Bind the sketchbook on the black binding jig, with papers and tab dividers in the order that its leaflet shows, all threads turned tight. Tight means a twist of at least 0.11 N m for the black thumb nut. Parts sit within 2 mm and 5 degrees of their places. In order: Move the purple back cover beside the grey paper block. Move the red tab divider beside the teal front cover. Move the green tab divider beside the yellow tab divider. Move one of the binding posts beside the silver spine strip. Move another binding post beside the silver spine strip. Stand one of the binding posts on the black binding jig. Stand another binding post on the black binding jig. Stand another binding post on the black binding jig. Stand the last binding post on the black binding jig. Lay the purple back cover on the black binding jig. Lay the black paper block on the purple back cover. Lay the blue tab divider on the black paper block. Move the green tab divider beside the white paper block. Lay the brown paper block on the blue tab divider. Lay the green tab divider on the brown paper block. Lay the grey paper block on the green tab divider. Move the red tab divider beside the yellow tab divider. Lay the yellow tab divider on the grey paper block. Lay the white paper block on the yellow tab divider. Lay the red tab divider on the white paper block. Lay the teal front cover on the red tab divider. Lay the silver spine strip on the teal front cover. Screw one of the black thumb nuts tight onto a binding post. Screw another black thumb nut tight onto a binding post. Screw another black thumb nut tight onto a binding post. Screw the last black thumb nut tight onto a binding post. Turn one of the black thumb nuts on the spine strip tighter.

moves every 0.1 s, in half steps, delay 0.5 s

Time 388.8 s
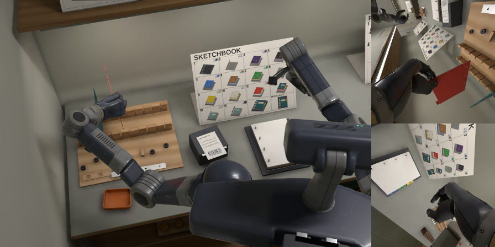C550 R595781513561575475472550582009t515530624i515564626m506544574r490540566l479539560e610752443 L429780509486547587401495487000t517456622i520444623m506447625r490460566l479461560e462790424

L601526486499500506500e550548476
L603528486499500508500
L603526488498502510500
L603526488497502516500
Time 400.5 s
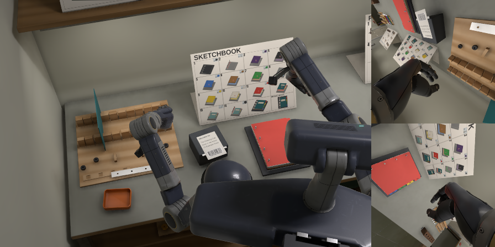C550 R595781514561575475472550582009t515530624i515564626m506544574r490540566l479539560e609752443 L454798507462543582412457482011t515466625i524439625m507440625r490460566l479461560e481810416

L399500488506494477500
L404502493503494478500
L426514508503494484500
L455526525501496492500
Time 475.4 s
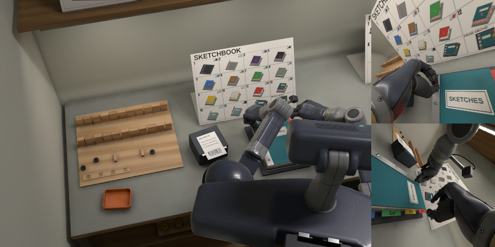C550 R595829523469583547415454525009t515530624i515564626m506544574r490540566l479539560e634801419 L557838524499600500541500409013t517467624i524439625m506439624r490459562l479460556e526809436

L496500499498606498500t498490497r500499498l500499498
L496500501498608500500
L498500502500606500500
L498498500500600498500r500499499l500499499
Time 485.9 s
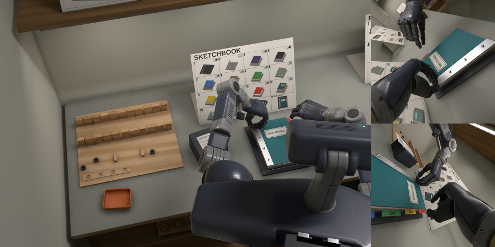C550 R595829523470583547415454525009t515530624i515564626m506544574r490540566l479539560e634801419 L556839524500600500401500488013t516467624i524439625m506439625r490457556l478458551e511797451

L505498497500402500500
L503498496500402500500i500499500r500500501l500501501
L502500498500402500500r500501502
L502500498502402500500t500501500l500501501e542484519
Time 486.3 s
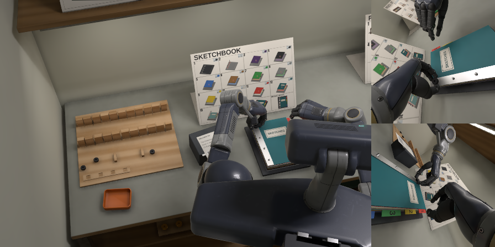C550 R595829523470583547415454525009t515530624i515564626m506544574r490540566l479539560e634801419 L556838525499600500425499434019t516470624i524435625m506436625r490458556l478458551e511809438

L502500498500400502500r500500502l500500501
L502500498500400502500r500500502l501500501
R500500498 L502500498500402502500l501500501
L502500498500402502500l501500502
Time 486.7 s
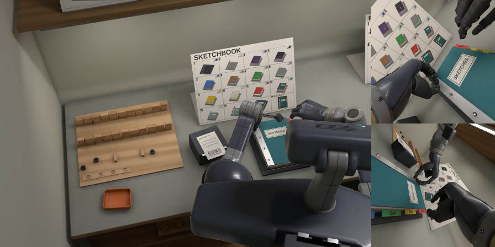C550 R595829523470583547415454525009t515530624i515564626m506544574r490540566l479539560e634801419 L556838524500600500490500401020t516470624i524435625m506436625r490458556l478459551e518812433

L500502498498408502500
L501500496498442500500
L499500494500480500500l500501500
hold
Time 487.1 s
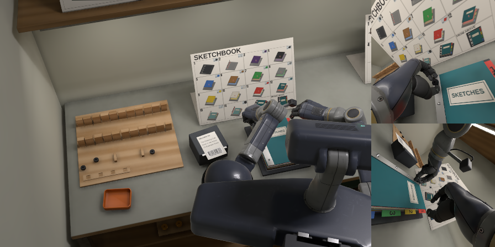C550 R595829523470583547415454525009t515530624i515564626m506544574r490540566l479539560e634801419 L557838524501600501560500420021t516471624i524434625m506436625r490459559l478459552e530805441

hold
L498500498498504500500t499497501i500503501m500503501r500501506l501501506
L500500500498508500500i500504501m500504501
L500502498500514500500t499496500i500505500m500504500
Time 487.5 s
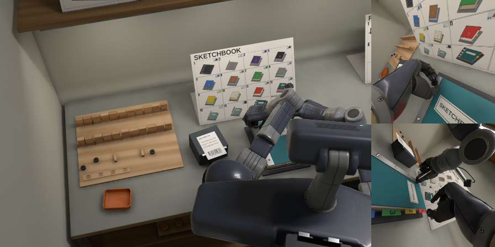C550 R595829523469583547415454525009t515530624i515564626m506544574r490540566l479539560e634801419 L557838525500600501593500462021t516471624i524435625m506436625r490459560l479459554e540795447

L498502498500518500500t500498499i500502499m500500499l500500501
L498502498500526500500t500493497i499503498m500502498r500500499l500500499
L500502498500540500500t501489496i499503498m500504497r500500497l500500497
L498502498500566500500t501488497i499504499m500505498
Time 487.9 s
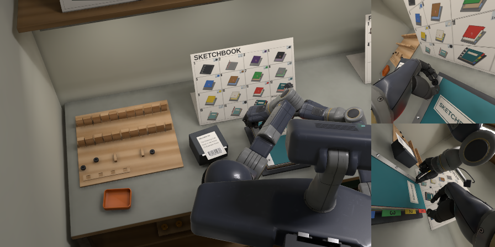C550 R595829523470583547415454525009t515530624i515564626m506544574r490540566l479539560e634801419 L557838524500600500592500461019t516470624i524436626m506437625r490460563l479461557e539795447

L496500497498592500500t500490497r500500497l501500497
L496500497498606500500t498491497r500500497e428550458
L496502497500608500500l501499498
L496502497500608500500r500500497l500500498
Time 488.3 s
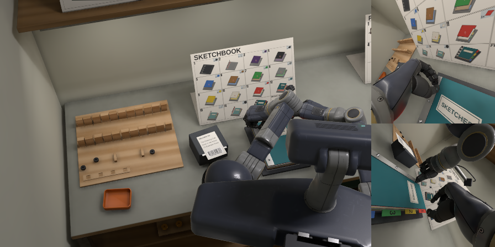C550 R595829523469583547415454525009t515530624i515564626m506544574r490540566l479539560e634801419 L557839525499600500584501446014t516468624i523439625m506438625r490460565l479461559e535800444

L496502497500608500500
L496500497500608498500t497490497i500503499r500499497l500500498
L496500499500608498500
L496502499500608498500
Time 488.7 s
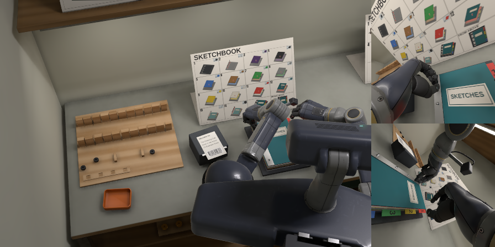C550 R595829523469583547415454525009t515530624i515564626m506544574r490540566l479539560e634801419 L557839524499600499531500405013t517467624i523440625m506439624r490460561l479461556e521811435

L496500499500608500500r499499499l500499499
L498500502500606500500
L498500502500600498500
L498498500501564496500t497491497r500499499l500499499
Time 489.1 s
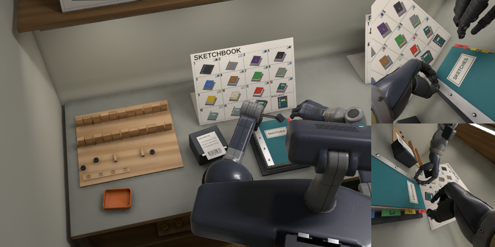C550 R595829523470583547415454525009t515530624i515564626m506544574r490540566l479539560e634801419 L557839524499600499452499412013t517467623i523440625m506439624r490460558l479460553e513810436

L498498500500524498500
L498498498
hold
hold
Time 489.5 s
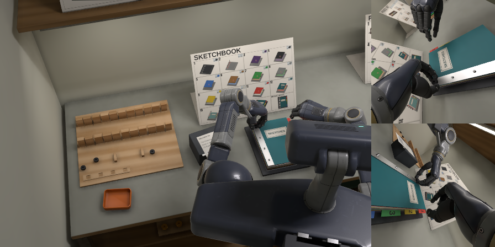C550 R595829523470583547415454525009t515530624i515564626m506544574r490540566l479539560e634801419 L556839524499600500404499473012t517467623i524439625m506439624r490459557l478459552e510798450

L498498500500496500500t497494498i500503499m500503499r500499500
L498498498500484500500t499498500i500501500m500501500r500499500
L498498498500450500500t500501500i500499500m500499500r500501500
L498498498500418502500t500502500i500497500m500498500r500501500
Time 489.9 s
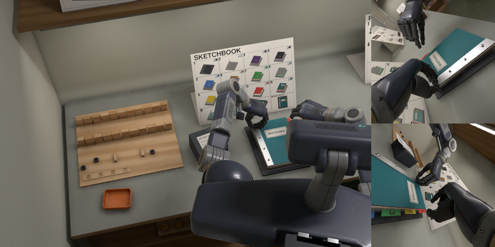C550 R595829523470583547415454525009t515530624i515564626m506544574r490540566l479539560e634801419 L556839524500600500400500492013t517466623i524438625m506439624r490458556l478458551e511795452

L500498498502404500500
L503498496502402500500
L503498496500402500500
L505498497500402500500
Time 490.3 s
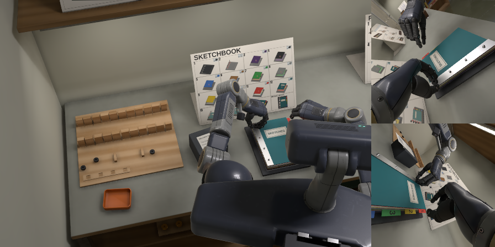C550 R595829523470583547415454525009t515530624i515564626m506544574r490540566l479539560e634801419 L556839524500600500402500481014t516467624i524438625m506438625r490457556l478458551e510800448

L505500497500402500500
L502500498500402500500
L502498498500402502500e541484521
L502498498500400502500
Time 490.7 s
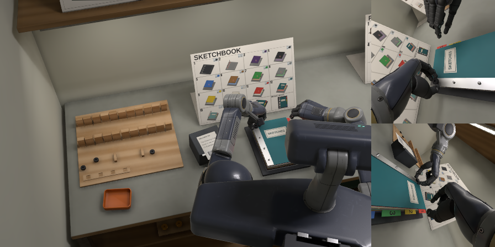C550 R595829523470583547415455525009t515530624i515564626m506544574r490540566l479539560e634801419 L556838524500600500439500421018t516469623i524435625m506437625r490458556l478458551e512810435

L502500498500400502500t501499500
L502500498500402502500
L502500498500402502500
L502502498500408502500t501498499
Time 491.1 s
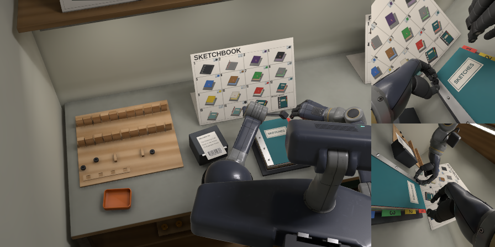C550 R595829523470583547415454525009t515530624i515564626m506544574r490540566l479539560e634801419 L556838524501600500508500400018t516469624i524436625m506436625r490458556l478458551e520811435

L501500496500442502500
Lt501498499
hold
L499500496498500500500
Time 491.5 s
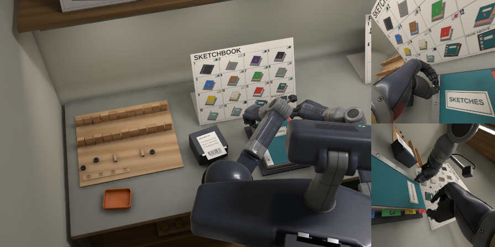C550 R595829523470583547415454525009t515530624i515564626m506544574r490540566l479539560e634801419 L557838525501600501574500433019t516470624i524436625m506436625r490458556l478458551e534801444

Lt500499500i499500501
hold
Lt498504502i500502501m500503501r500501510l501502508
L498502498500504500500t498504501i500505500
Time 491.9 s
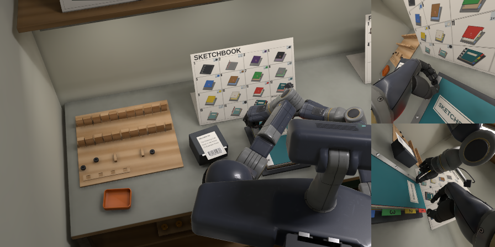C550 R595829523469583547415454525009t515530624i515564626m506544574r490540566l479539560e634801419 L557839525499600501593501462017t517469623i524436625m506436625r490458556l478458551e540795447

L498502498500508500500m500504501
L498502498500514498500t499494499i500504499m500502499r500500502
L498502498498518498500t500488498i500505498m500503498r500500498l500500498
L500502498498526500500t501485496i499506497m500504497r500500497
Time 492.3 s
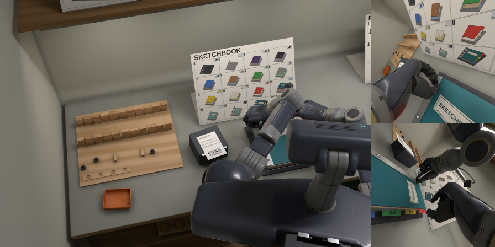C550 R595829523470583547415454525009t515530624i515564626m506544574r490540566l479539560e634801419 L557838524499600500593501462017t517468623i523436626m506436625r490458556l478459551e540794448

L500502498500538500500t501488497i499506498m500505498r500500497
L498502498500566500500m500506498r500500497l501499498
L498502498500594500500r500500497l501499498
L497502495500606500500t499489497r500500497l501499498e428548456
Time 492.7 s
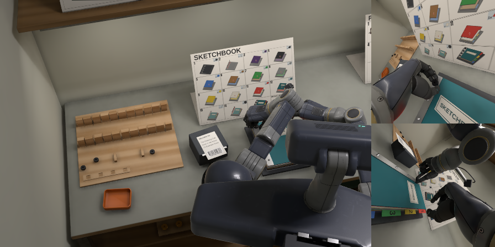C550 R595829523470583547415454525009t515530624i515564626m506544574r490540566l479539560e634801419 L557838524500600501590501456015t515470624i523440625m506440625r490460566l479461559e538797446

L496502497500608500500i499506498m500504498r500500497l500500498
L498502498500608500500
L498502498500608500500t497489497r500499497l500500498
L496502497500608500500
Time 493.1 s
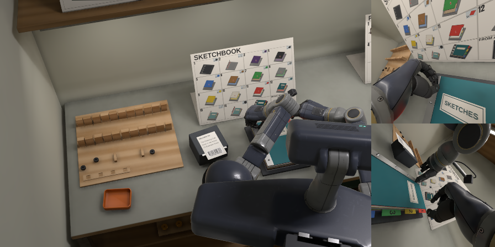C550 R595829523469583547415454525009t515530624i515564626m506544574r490540566l479539560e634801419 L557838524500600500566500424012t517468624i524441625m506440625r490460562l479460556e528806439

L496502497500608498500
L496502497500608498500r499499499l500499498
L496502499500608498500
L496502501500606498500
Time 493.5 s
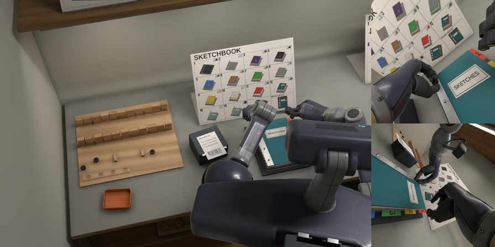C550 R595829523469583547415454525009t515530624i515564626m506544574r490540566l479539560e634801419 L557838524499600499491499400012t518468624i524441625m507441625r490460559l479460554e516811434

L498500500500600498500r500499499
L498498498502564498500
L498498500502524498500
hold
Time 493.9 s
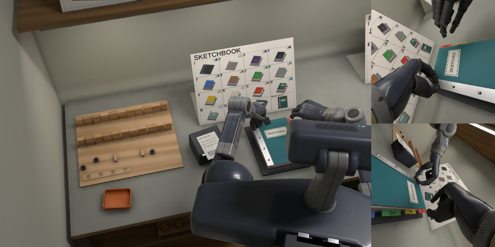C550 R595829523470583547415454525009t515530624i515564626m506544574r490540566l479539560e634801419 L557839524499600499422499438012t517467624i524440625m507440624r490458557l479459552e510805442

L496500497
Lt498491497i499506498m500504499
L498500498500496502500t499497499i500503499m500501499
L498500498500486502500t500501500i500499500m500499500
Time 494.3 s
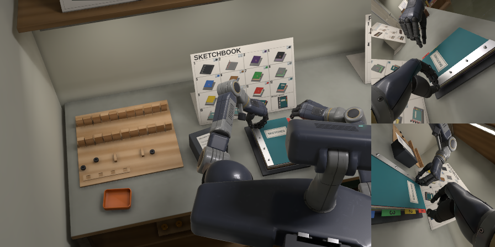C550 R595829523470583547415454525009t515530624i515564626m506544574r490540566l479539560e634801419 L557839525500600500400500491013t517467624i524440625m507440624r490457556l478459551e511795452

L496500497500454500500t500502500i500498500m500498500
L496498497500422500500t500503500i500496500m500497500
L498498498500406500500t500503500
L502498498500400500500
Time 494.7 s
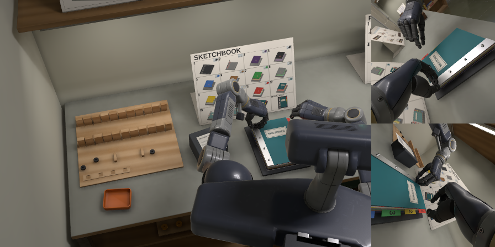C550 R595829523470583547415454525009t515530624i515564626m506544574r490540566l479539560e634801419 L557839524500600500400500491013t517467624i524439625m507440625r490457556l478459551e511795452

L503498496502400500500m500499500
L503498496502402500500
L504498499500402500500r500500501l500500501
L504498499500402500500r500501502
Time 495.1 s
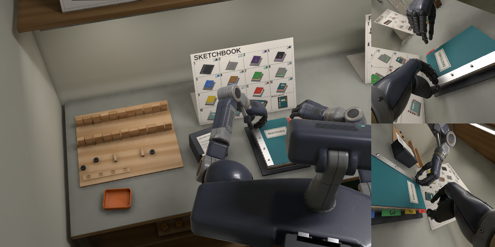C550 R595829523470583547415454525009t515530624i515564626m506544574r490540566l479539560e634801419 L556839524499600500413499451019t517470624i524436625m507437625r490457556l478459551e509806441

L504498499502402502500e542486519
L502498498500400502500t511497500i498502499l500501501
L502500498500398500500t514497501
L500500498500396502500t519498501i496502499
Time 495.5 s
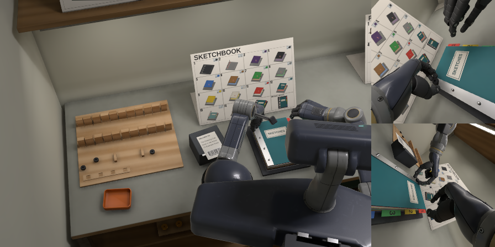C550 R595829523470583547415454525009t515530624i515564626m506544574r490540566l479539560e634801419 L556838524500600500470500405023t514473624i525434626m507436624r490457556l478459551e515812433

L502500498500398502500t510499500i499501500
L500502498500404500500i500500501
L501500496500440500500
L501500494498478502500t496501500
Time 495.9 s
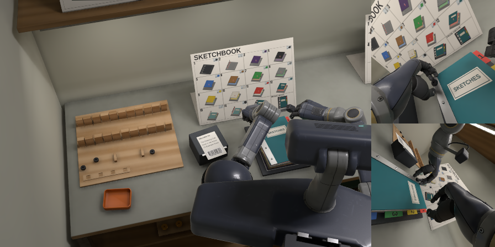C550 R595829523470583547415454525009t515530624i515564626m506544574r490540566l479539560e634801419 L557838524500600500541500409022t510471624i526434625m507436624r490458558l478459552e525807438

Lt494501500i500498500
Lt494501500
Lt495499501i500503500m500502501r500501508l501501507
L498502498500504500500t497497501m500503501
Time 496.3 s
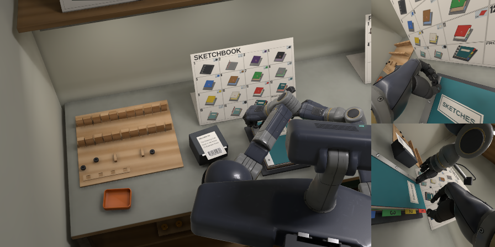C550 R595829523470583547415454525009t515530624i515564626m506544574r490540566l479539560e634801419 L557838525500600501591500458019t523470624i524436625m507436624r490458558l478459552e539795447

L498502498500508500500t498496500i500504500m500504500l501501506
L500502498500514498500t500498500i500501500m500501500r500500502
L500502498500518498500t500494498i499503499m499502499r500500499l500500499
L500502498500526500500t500489497i499504499m499504498r500500497l500500497
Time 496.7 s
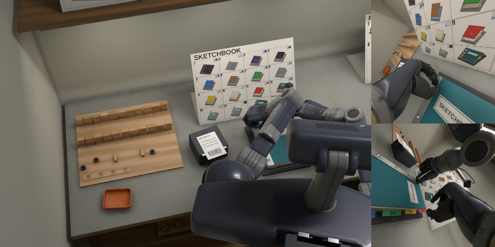C550 R595829523470583547415454525009t515530624i515564626m506544574r490540566l479539560e634801419 L557838524499600500593501462021t517471624i524435625m507436624r490459558l478460553e540794448

L498502498498536500500t500487496i499505499m499505498l501500497
L496502497498562500500i500504499r500500497l501499497
L496502497500592500500t499487496i500505498m500505498r500500497e432554459
L496502497500606500500l500500498
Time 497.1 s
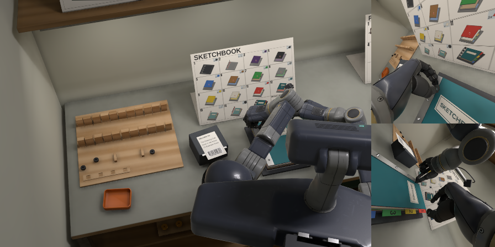C550 R595829523469583547415454525009t515530624i515564626m506544574r490540566l479539560e634801419 L557838524499600501590501456016t516470625i524438625m507438625r490460566l479461560e538797446

L495502495500608500500t495487496r500500497l500500498
L493500495500608500500
L492500497500610502500r500499497l500499498
L494500497500610500500
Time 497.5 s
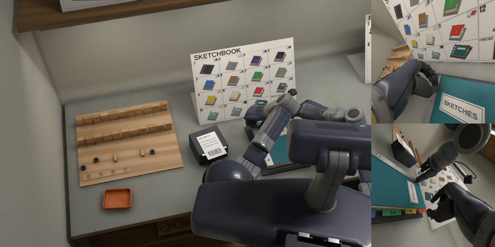C550 R596829523469583547415454525009t515530624i515564626m506544574r490540566l479539560e634801419 L557839525500600500567500426013t520468624i523440625m505439625r490460562l479460556e528806440

L494502499500608500500
L494502501502608498500t493495498r500499498l500499498
L493500503500608498500
L493500503500606498500
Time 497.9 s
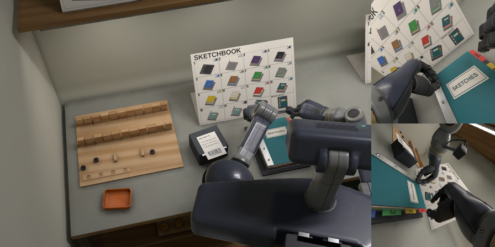C550 R595829523469583547415454525009t515530624i515564626m506544574r490540566l479539560e634801419 L557839524500600499493499400004t524461622i523444623m506440624r490460559l479460554e516811434

L493500503500600498500r499499499
L496500501502568498500
L496500501502528498500
hold
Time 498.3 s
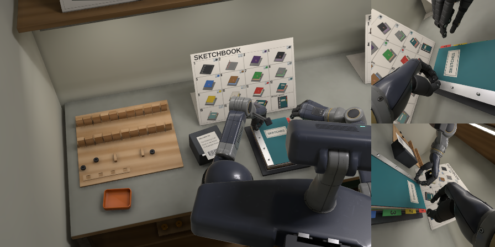C550 R595829523470583547415454525009t515530624i515564626m506544574r490540566l479539560e634801419 L557839524499600500423499437004t524461622i523444623m506440624r490458557l478459551e510805442

hold
L496498501
L496496501
L496490501
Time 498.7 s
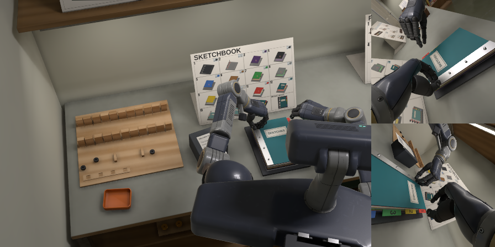C550 R595829523470583547415454525009t515530624i515564626m506544574r490540566l479539560e634801419 L557839524500600500400500491002t526459621i523443623m505441624r490458556l478458551e510795452

L496486501
L495484503
L495480503
L495478503502500500500
L498482502
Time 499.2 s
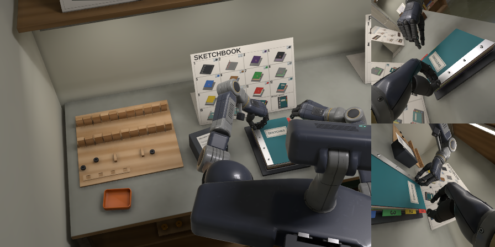C550 R595829523470583547415454525009t515530624i515564626m506544574r490540566l479539560e634801419 L557839524500600500400500492002t525459621i523443623m506440624r490457556l478458551e510795452

L500484502t497497499m500506498r500499500
L500490498t499498500
Lt498509503i501496502m501497502r500502510l501503509
Lt498506503i500496502m500497502
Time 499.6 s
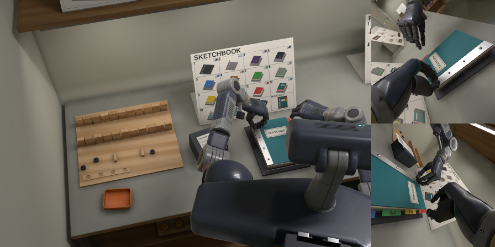C550 R595829523470583547415454525009t515530624i515564626m506544574r490540566l479539560e634801419 L556836524500600500400500492002t521459622i523444623m506439625r490457556l478458551e510794453

Lt498508503i500497502m500496502
Lt499509501i500495501m500493501r500500502l500500502
L500498498500494500500t500510500i500492500m500491500r500500501
L501498496500486500500t500508500m500493500
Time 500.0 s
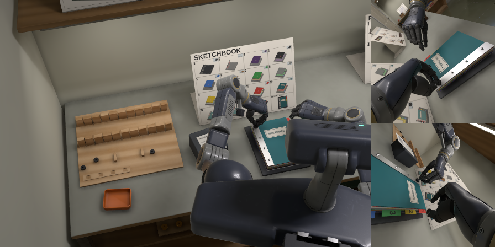C550 R595829523470583547415454525009t515530624i515564626m506544574r490540566l479539560e634801419 L556834525500600500400500492000t517456621i523444623m506445623r490457556l478459551e510794453

L501496496500476500500
L501496496500470500500
L501498496500468500500
L501498496500466500500
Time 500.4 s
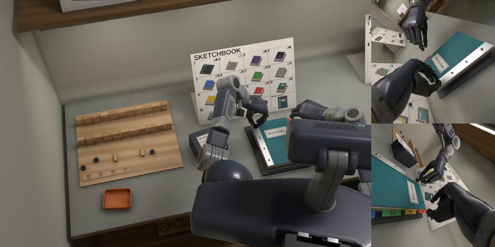C550 R595829523470583547415454525009t515530624i515564626m506544574r490540566l479539560e634801419 L556834525500600500400500491014t515467624i523438626m506438625r490459565l479462559e510794453

L500498498502466500500
L500498498502466500500
L501496496500466500500
L501496496500466500500
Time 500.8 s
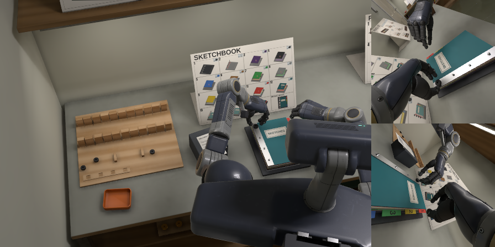C550 R595829523470583547415454525009t515530624i515564626m506544574r490540566l479539560e634801419 L556834524500600500404500472026t515473624i523433625m506433625r490459566l479461559e509799448

L502498498500466500500
L502498498500468500500
L501498496500476500500
L501498496502484500500
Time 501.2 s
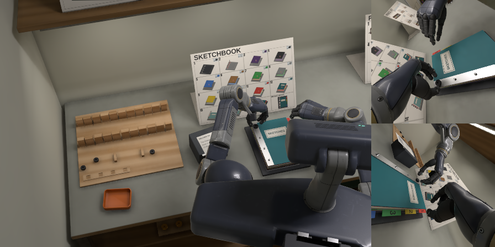C550 R595829523470583547415454525009t515530624i515564626m506544574r490540566l479539560e634801419 L556834524500600500414500448026t515474624i523432625m506433625r490459566l479461559e509804443

L500498498502492500500
L500498498500498500500
hold
hold
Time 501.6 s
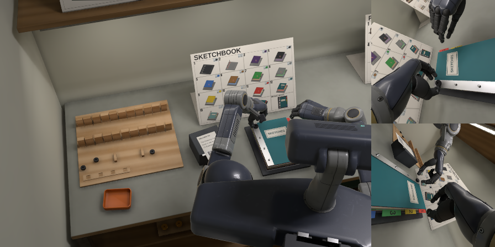C550 R595829523470583547415454525009t515530624i515564626m506544574r490540566l479539560e634801419 L556833524500600500430500429026t515474624i523432625m506433625r490459566l479461559e510807439

hold
L500508498
L501518496
L501524496
